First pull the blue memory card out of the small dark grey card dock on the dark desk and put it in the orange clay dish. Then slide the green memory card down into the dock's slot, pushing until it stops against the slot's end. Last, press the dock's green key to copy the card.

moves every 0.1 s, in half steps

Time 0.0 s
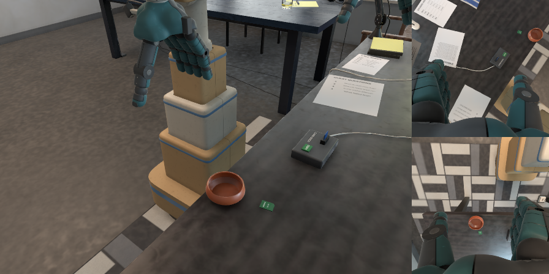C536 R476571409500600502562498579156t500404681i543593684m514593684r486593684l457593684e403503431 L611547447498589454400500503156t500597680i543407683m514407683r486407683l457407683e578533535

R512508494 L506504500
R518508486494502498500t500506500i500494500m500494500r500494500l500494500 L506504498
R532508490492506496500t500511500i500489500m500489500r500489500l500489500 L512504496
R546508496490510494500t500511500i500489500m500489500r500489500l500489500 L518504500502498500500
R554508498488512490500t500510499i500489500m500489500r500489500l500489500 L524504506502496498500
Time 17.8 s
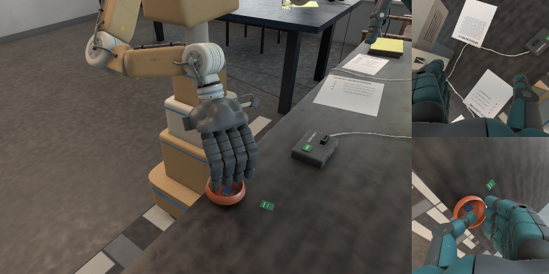C536 R510615375518590459533456417019t500477680i543521684m514521684r486521684l457521684e434570446 L642565469517591462402513487156t500597680i543407683m514407683r486407683l457407683e593551547

R548478476518540488500
R554486472520550486500
R556494470524552488500t500499500
R554502470526550494500
R548508474528546500500
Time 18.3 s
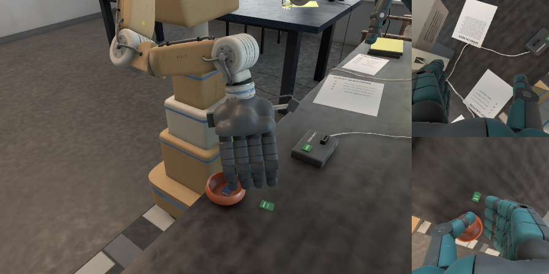C536 R524612369512596473488475404021t500475680i543522684m514522684r486522684l457522684e456566436 L642565469517591462402513487156t500597680i543407683m514407683r486407683l457407683e593551547

R538512478526538504500
R532514480524530506500
R526516482522526508500
R522518484518520508500
R518522486514516508500
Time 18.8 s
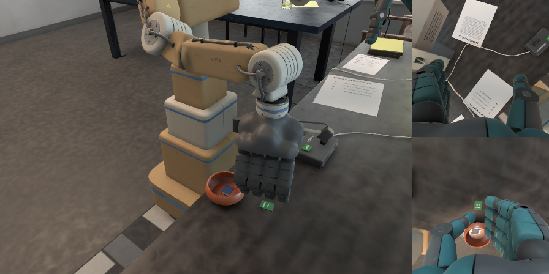C536 R531615365501600495462496408021t500475680i543522684m514522684r486522684l457522684e479554428 L642565469517591462402513487156t500597680i543407683m514407683r486407683l457407683e593552547

R514524488508510504500
R512526490502504502500
R506520494
hold
hold
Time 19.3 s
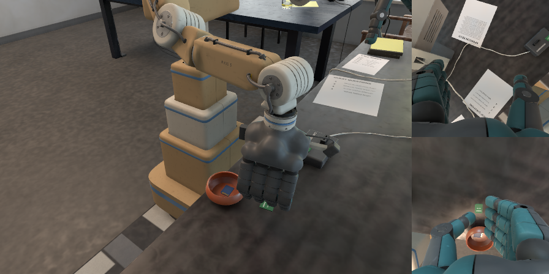C536 R533619364499600499458498409022t500475680i543522684m514522684r486522684l457522684e485550428 L642565469517591462402513487156t500597680i543407683m514407683r486407683l457407683e593552547

hold
hold
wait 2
R506514496500502500500
R508524496
R506530496500502500500
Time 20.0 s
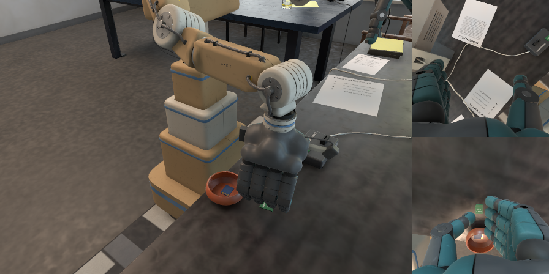C536 R533621365499600499457498410022t500475680i543522684m514522684r486522684l457522684e486551428 L642565469517591462402513487156t500597680i543407683m514407683r486407683l457407683e593551547

R506528494
R506526494498502500500
R508522492
R506520494
R506518494
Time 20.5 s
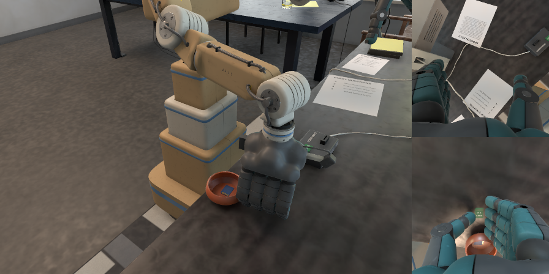C536 R533627365499600498456497410022t500475680i543522684m514522684r486522684l457522684e487551429 L642565469517591462402513487156t500597680i543407683m514407683r486407683l457407683e593551547

R506516492
R506516492
hold
hold
hold
Rt500499501
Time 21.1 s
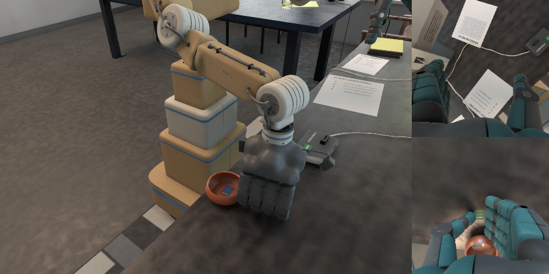C536 R533628365499600498456498410021t500475680i543522684m514522684r486522684l457522684e488551429 L642565469517591462402513487156t500597680i543407683m514407683r486407683l457407683e593551547

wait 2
Rt500504501i500494500m500494500r500494500l500494500
Rt500504500
Rt500505500i500494500m500494500r500494500l500494500
Rt500506500i500494500m500494500r500494500l500494500
Ri500494500m500494500r500494500l500494500
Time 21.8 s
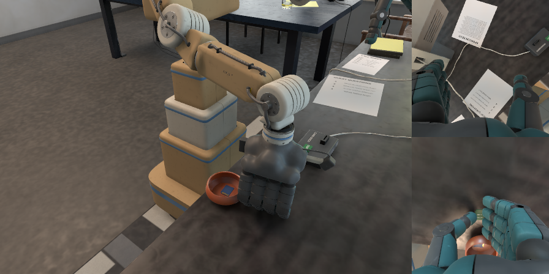C536 R533628365499600498456498410011t500479680i543515684m514515684r486515684l457515684e488551429 L642565469517591462402513487156t500597680i543407683m514407683r486407683l457407683e593551547

Rt500505500i500494500m500494500r500494500l500494500
Rt500505500i500494500m500494500r500494500l500494500
Rt500505500
Rt500505500
Rt500505500
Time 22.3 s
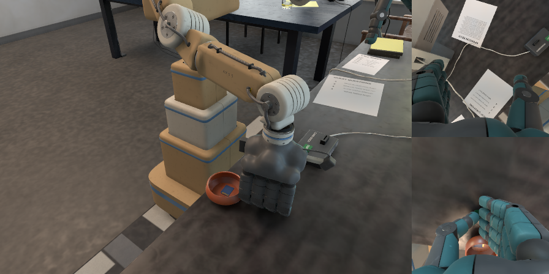C536 R533628365499600498456498410000t500484680i543507684m514507684r486507684l457507684e488551429 L642565469517591462402513487156t500597680i543407683m514407683r486407683l457407683e593551547

Rt500503500
Rt500507496i500496498m500496498r500496498l500496498
R504512492t500514493i500493497m500493497r500493497l500493497
Rt500520490i500490496m500490496r500490496l500490496
hold
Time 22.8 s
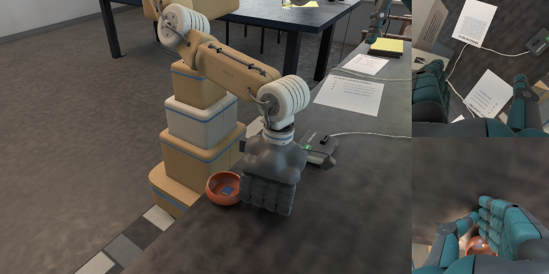C536 R533628365499600498456498410000t500485680i543507684m514507684r486507684l457507684e488551429 L642565469517591462402513487156t500597680i543407683m514407683r486407683l457407683e593551547

R504506494l500491496
R504500494
R504492494
R504486492
R502480494
